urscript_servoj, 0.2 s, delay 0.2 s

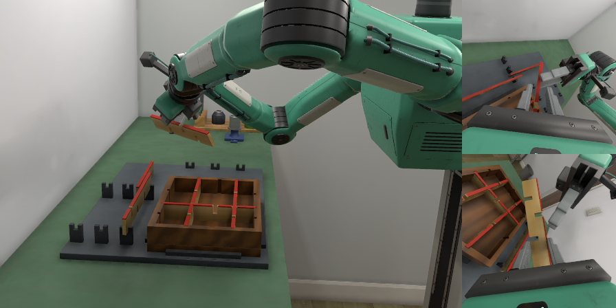R joints 41 30 -32 107 -97 66 -104, 609 -52 218, 23 87 -44, 36 35 87, 35. L joints 110 38 -116 110 -71 19 27, 599 3 248, 27 -76 -59, -62 -60 50, 28. Torso joints 657. Base. Camera 476 1137 510, -1 -96 -29, -100 0 4
servoj([0.7211, 0.5233, -0.5543, 1.8670, -1.6936, 1.1490, -1.8129]) # right
rq_move(173) # right
servoj([1.9182, 0.6551, -2.0228, 1.9153, -1.2323, 0.3231, 0.4784]) # left
rq_move(189) # left
set_torso([0.657])
set_base([0.000, 0.000, 0.0000])

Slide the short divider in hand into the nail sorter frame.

servoj([0.7207, 0.5236, -0.5536, 1.8673, -1.6926, 1.1487, -1.8130]) # right
rq_move(195) # right
servoj([1.9292, 0.6186, -2.0859, 1.9278, -1.2971, 0.2524, 0.5508]) # left
set_base([0.000, 0.000, 0.0005])
